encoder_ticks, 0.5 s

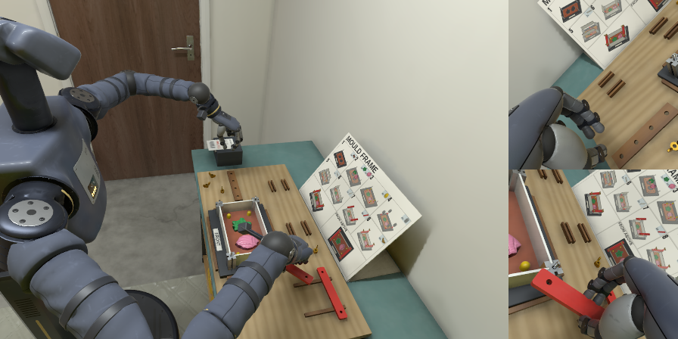R joints 71 52 -79 96 74 -48 5, 593 -190 111, 3 2 -100, 76 65 3, 19, tips 15 31 124, 23 64 125, 6 64 125, -10 42 56, -22 42 51. L joints 60 70 -58 117 64 -66 34, 521 296 183, 0 0 -100, -98 22 0, 13, tips 15 -33 124, 24 -61 125, 6 -61 125, -10 -40 66, -21 -39 60. Torso joints 708. Base. Camera 328 -667 847, 23 75 -62, 97 -24 7
2852,2635,1149,3141,2893,1500,2102,19,15,31,124,23,64,125,6,64,125,-10,42,56,-22,42,51,2736,2849,1388,3380,2772,1294,2433,13,15,-33,124,24,-61,125,6,-61,125,-10,-40,66,-21,-39,60,708,0,0,2048

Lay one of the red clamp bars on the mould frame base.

2852,2590,1174,3129,3167,1407,1640,4,17,51,118,23,54,122,5,54,120,-10,43,56,-21,42,51,2734,2849,1386,3380,2769,1297,2435,13,15,-33,124,24,-61,125,6,-60,125,-10,-41,66,-21,-39,60,710,0,0,2048
